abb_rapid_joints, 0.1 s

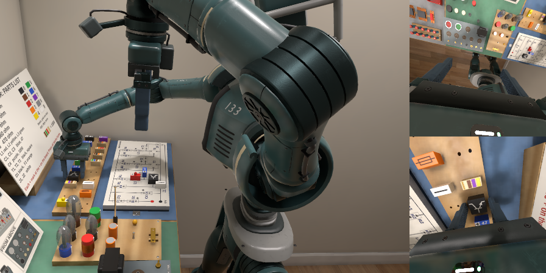R joints 71 37 -90 63 82 -72 -63, 558 -291 38, 0 0 -100, 100 0 0, 48. L joints 153 41 -110 107 -39 100 -117, 313 161 502, 0 0 -100, 0 -100 0, 110. Torso joints 503. Base. Camera 299 684 724, -17 -87 -45, -98 13 13
T_ROB_R: MoveAbsJ [70.6,37.5,-90.1,62.7,81.5,-72.3,-63.4], vmax, fine, tool0;
T_ROB_R: g_MoveTo 47.6;
T_ROB_L: MoveAbsJ [153.3,40.5,-110.0,107.4,-39.1,99.8,-117.3], vmax, fine, tool0;
T_ROB_L: g_MoveTo 110.0;
Set_torso [502.6];
Set_base [0.0,0.0,0.0];

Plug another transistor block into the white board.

T_ROB_R: MoveAbsJ [70.2,37.3,-90.1,62.4,81.4,-71.9,-63.4], vmax, fine, tool0;
T_ROB_R: g_MoveTo 7.6;
Set_base [-0.1,0.0,0.0];
